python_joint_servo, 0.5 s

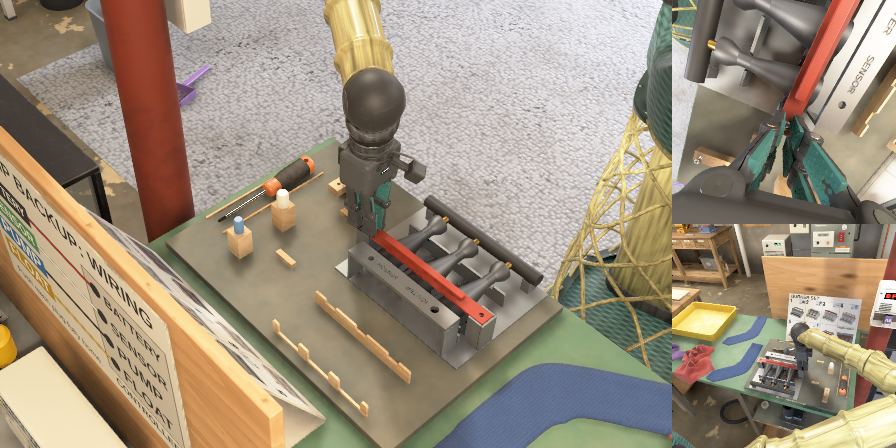R joints 121 73 51 119 93 77 -40, 616 -420 97, 0 -1 -100, 99 -13 0, 9. Torso joints 612. Camera 1481 71 1108, -59 -37 -72, -54 84 1
arm.servo_j([2.113, 1.268, 0.884, 2.076, 1.615, 1.352, -0.690])
arm.gripper.move(0.009)
torso.move(0.612)

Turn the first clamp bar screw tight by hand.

arm.servo_j([2.113, 1.267, 0.880, 2.093, 1.612, 1.356, 0.326])
arm.gripper.move(0.000)
torso.move(0.614)
